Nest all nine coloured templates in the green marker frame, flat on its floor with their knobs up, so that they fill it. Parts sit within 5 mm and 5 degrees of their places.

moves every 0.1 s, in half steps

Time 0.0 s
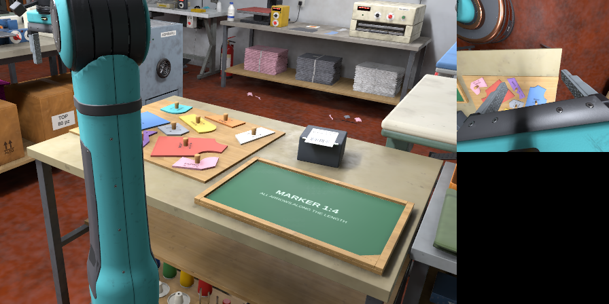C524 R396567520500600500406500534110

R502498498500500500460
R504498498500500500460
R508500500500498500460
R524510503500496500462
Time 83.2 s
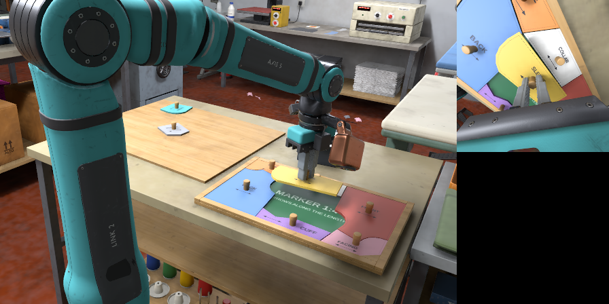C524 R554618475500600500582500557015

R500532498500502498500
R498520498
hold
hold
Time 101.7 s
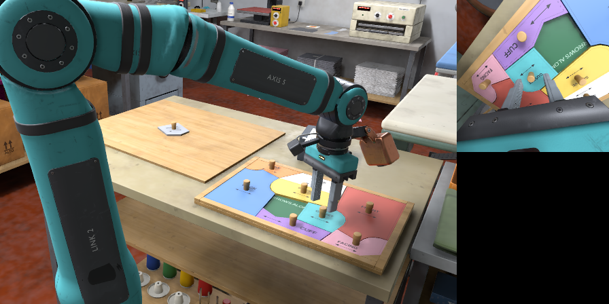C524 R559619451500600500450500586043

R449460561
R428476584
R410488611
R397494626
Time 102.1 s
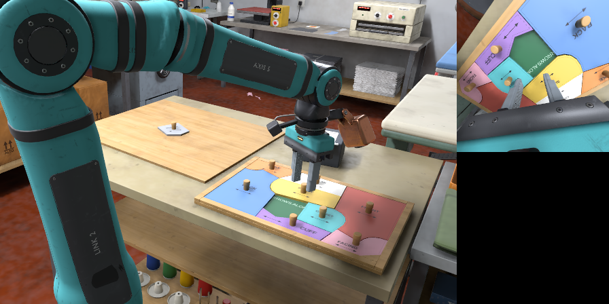C524 R548615465500600499450501586043

R389498636
R387498640
R386500642
R386500642
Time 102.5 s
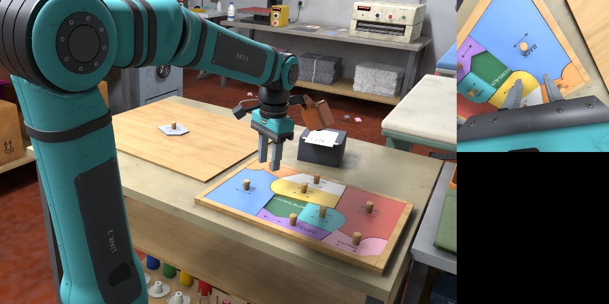C524 R530615488501600499450501586043

R385500640
R385498640
R385498640
R386498642
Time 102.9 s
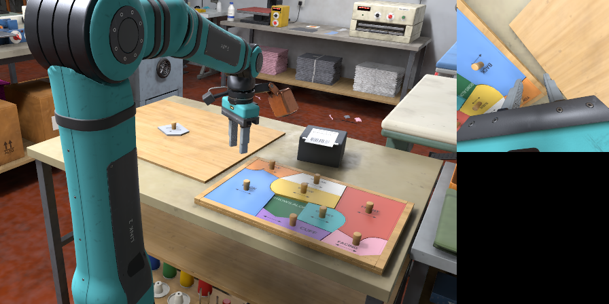C524 R511615511501600499450501586043

R386500642
R386500642
R386500642
R386500642
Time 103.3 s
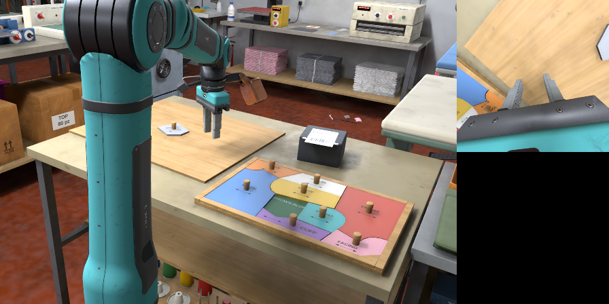C524 R493615535501600499449501586043

R386500642502502502500
R385502640
R391506636
R399510626
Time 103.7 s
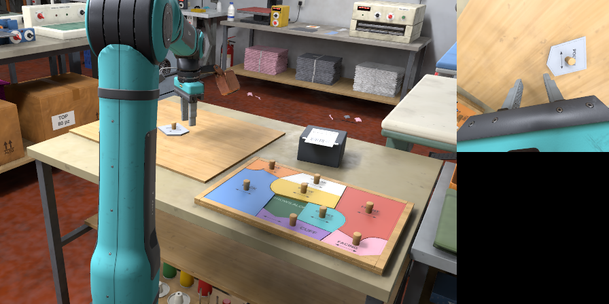C524 R475615558501600499450501587043

R416514607
R434514582
R459512552
R478506529
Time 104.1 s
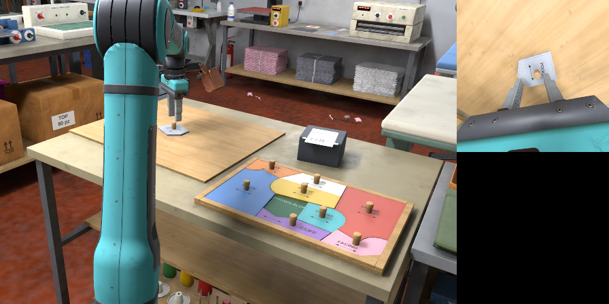C524 R464618571500600499450501587043

R491502513
hold
hold
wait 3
R504496498
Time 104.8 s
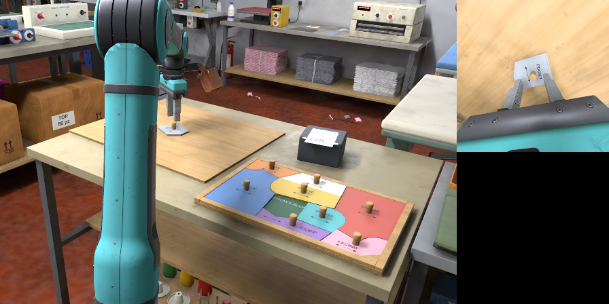C524 R463618572500600500450500587043

hold
R504496498
hold
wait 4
R500512498
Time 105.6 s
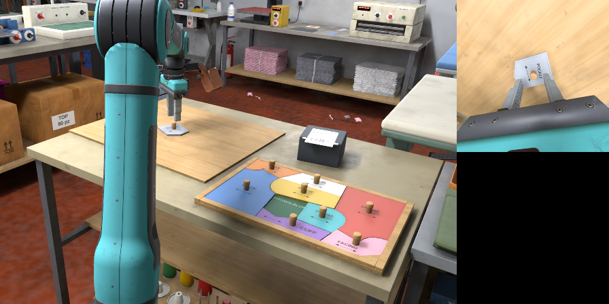C524 R464618572500600500450500587043

R500526498
R500536498
R502536498
R502530498
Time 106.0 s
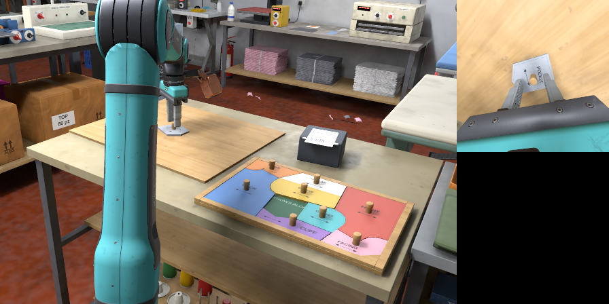C524 R464624572500600500450500587043

R502522498
hold
hold
hold
